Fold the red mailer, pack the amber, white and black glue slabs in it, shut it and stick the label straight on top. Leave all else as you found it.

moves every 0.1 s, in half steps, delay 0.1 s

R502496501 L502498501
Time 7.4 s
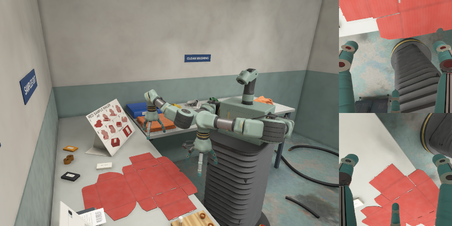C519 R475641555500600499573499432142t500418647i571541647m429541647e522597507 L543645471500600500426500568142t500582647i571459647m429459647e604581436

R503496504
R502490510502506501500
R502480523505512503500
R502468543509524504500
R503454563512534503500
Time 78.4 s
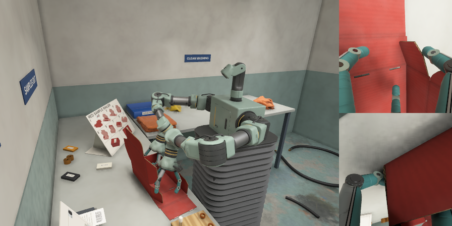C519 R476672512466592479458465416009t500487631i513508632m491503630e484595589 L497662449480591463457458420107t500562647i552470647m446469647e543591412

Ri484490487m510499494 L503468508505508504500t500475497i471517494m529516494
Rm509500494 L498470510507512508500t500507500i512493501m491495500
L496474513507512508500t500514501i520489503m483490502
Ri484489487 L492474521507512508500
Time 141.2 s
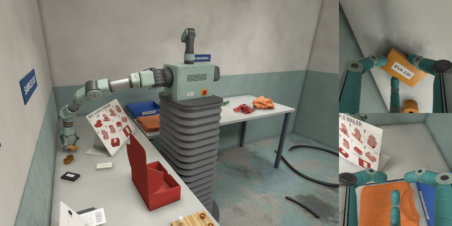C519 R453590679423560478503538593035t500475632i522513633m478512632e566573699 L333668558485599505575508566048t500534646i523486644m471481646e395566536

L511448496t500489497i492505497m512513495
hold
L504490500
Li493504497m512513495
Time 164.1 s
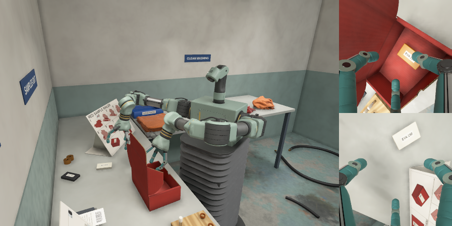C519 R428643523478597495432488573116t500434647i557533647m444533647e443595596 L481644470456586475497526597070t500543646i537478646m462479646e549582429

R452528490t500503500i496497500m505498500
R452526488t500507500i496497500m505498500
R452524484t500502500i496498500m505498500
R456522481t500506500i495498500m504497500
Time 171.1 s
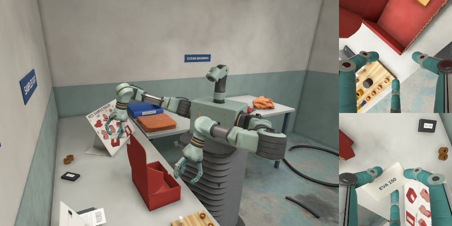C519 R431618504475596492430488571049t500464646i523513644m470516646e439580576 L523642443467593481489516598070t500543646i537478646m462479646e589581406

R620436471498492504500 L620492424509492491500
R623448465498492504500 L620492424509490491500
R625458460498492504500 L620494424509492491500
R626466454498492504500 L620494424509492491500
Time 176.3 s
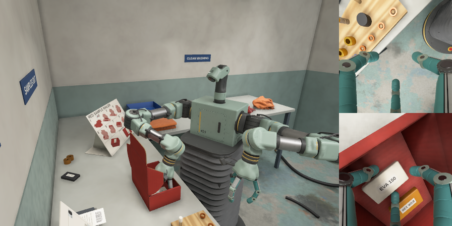C519 R488669450465591480418480554068t500456646i534520646m463521646e455598503 L570641412480597489479507598070t500543646i537478646m462479646e651587411

Rt500495501m498502501
Rt500499501
Rt500503500i496498499m504498499
Rt500507499i491495498m509495498
Rt500510499i489493498m512493498
R499500502t500501501i504502501m498501501
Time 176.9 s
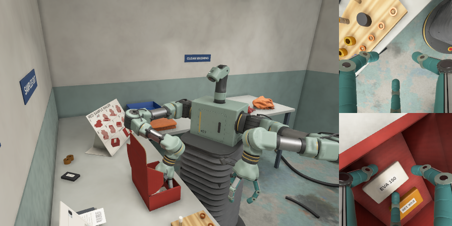C519 R488669450465591480418480554067t500456646i534520646m465521646e455598503 L570641412480597489479507598070t500543646i537478646m462479646e651587411

R499494502t500497501
R497480501t500494501m491504501
R497460501t500494501m496502500
R501430503t500498500
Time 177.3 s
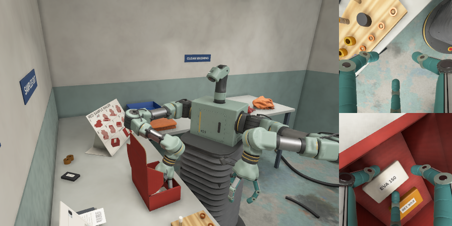C519 R488668450465591480418480554068t500458646i536521647m464521647e455598503 L570641412480597489479507598070t500543646i537478646m462479646e651587411

R508406506
R517386510t500501500
R524386516t500501500
R520414514
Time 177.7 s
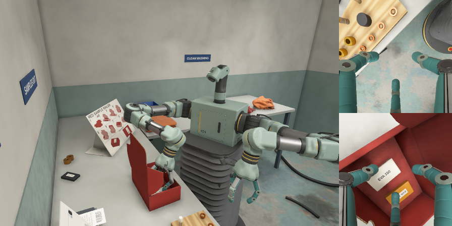C519 R489655450465591480418480554072t500456647i538522647m462522646e456588504 L570641412480597489479507598070t500543646i537478646m462479646e651587411

hold
hold
hold
hold
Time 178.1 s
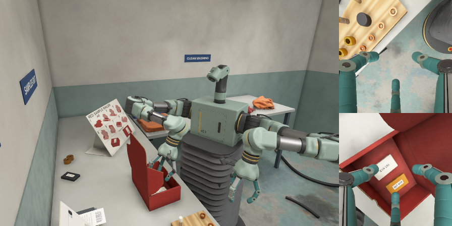C519 R492645452465591480418480554071t500456647i538522647m462522646e457580505 L570641412480597489479507598070t500543646i537478646m462479646e651587411

hold
R514466531498506504500
R523434560499514506500
R527408584498520508500
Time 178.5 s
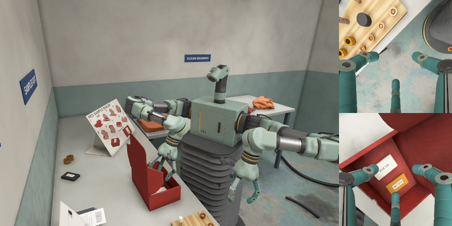C519 R492644452464591481419480555071t500456647i538522647m462522646e457579505 L570641412480597489479507598070t500543646i537478646m462479646e651587411

R519400591498524508500t500499500i501501500m499501500e513426524
R506400594498526510500e508426535
R490402595499528511500e504426546
R475410599499532511500
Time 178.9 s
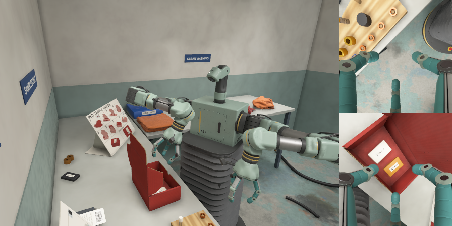C519 R496628466458589484427477565073t500456647i538522647m462522646e459567509 L570641412480597489479507598070t500543646i537478646m462479646e651587411

R459418600499532511500t500499500i501501500m499500500
R436432592500526509500
R414444579500520509500t500499500
R393456562499516506500i501500500m499501500
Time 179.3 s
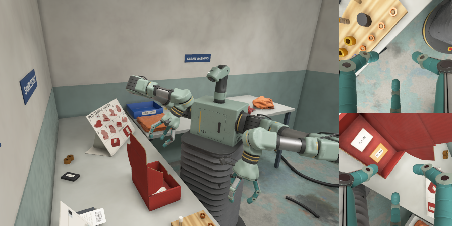C519 R489614482450586491441474576074t500455647i539523647m461522646e458555521 L570641412480597489479507598070t500543646i537478646m462479646e651587411

R381466550500514504500t500499500
R373476539500512504500i501500500
R369484533500512504500t500499500m499501500
R367492528498510504500e471528597
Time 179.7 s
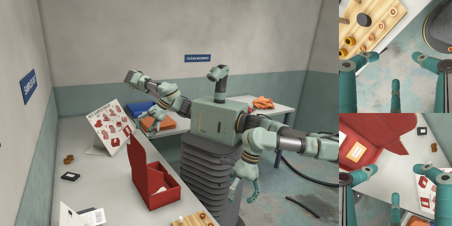C519 R470608491447585495448472581076t500454647i539523647m460523646e451553542 L570641412480597489479507598070t500543646i537478646m462479646e651587411

R366502525498510504500t500499500i501501500e471538584
R366510520498508504500m499500500
R368516517500508504500t500499500i501501500
R369522511500506504500
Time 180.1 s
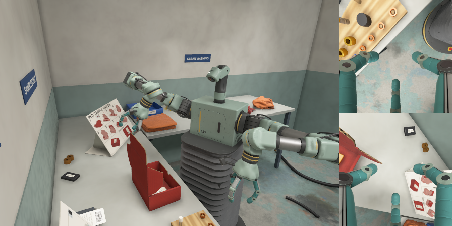C519 R448608495446584498454472584077t500453647i540523647m460523646e446558558 L570641412480597489479507598070t500543646i537478646m462479646e651587411

R370526502499506506500t500499500i501500500m499501500
R370532493497506505500
R374536486497508505500
R377546479
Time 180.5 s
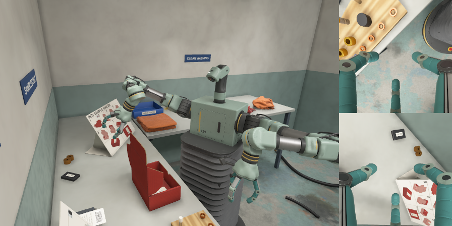C519 R426612496444583500458471586079t500453647i541523647m459524646e443564564 L570641412480597489479507598070t500543646i537478646m462479646e651587411

R382554473500506504500t500499500i501501500m499500500
R389566472
R395574470498504504500
R402582469498504504500
